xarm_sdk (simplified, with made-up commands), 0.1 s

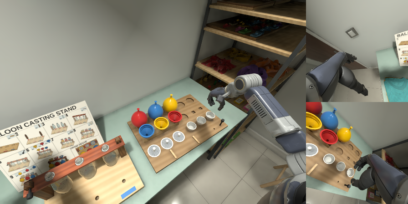R 566 -413 1024, -5 -22 -97, 94 33 -12, 32, tips 15 23 124, 24 70 125, 6 71 126, -10 40 66, -21 39 60. L 161 683 1245, 0 -1 -100, -60 -80 0, 96, tips 15 12 123, 21 -106 124, 4 -106 125, -13 -107 122, -28 -104 102. Base. Camera 114 -10 1547, 71 -9 -70, -13 -99 0
right.set_servo_cartesian([565.6, -412.6, 1024.3, -173.0, 11.0, 110.5])
right.set_gripper_position(287)
right.move_thumb(14.7, 23.0, 124.4)
right.move_index(23.8, 70.2, 125.1)
right.move_middle(6.0, 70.7, 125.7)
right.move_ring(-9.6, 40.4, 66.2)
right.move_little(-21.4, 39.1, 60.1)
left.set_servo_cartesian([161.5, 682.7, 1245.0, 179.7, -0.1, -36.9])
left.set_gripper_position(850)
left.move_thumb(15.1, 12.0, 123.1)
left.move_index(21.1, -105.7, 124.2)
left.move_middle(4.0, -106.2, 125.3)
left.move_ring(-12.5, -106.9, 121.5)
left.move_little(-28.1, -104.4, 102.2)
base.move(0.0, 0.0, 0.0)

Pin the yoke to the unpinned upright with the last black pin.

right.set_servo_cartesian([569.8, -443.9, 997.8, -176.1, 8.4, 102.5])
right.move_thumb(15.2, 23.7, 123.7)
right.move_index(23.7, 69.8, 125.1)
right.move_little(-20.9, 39.1, 59.4)
left.set_servo_cartesian([161.4, 682.9, 1244.9, 179.7, -0.1, -36.9])
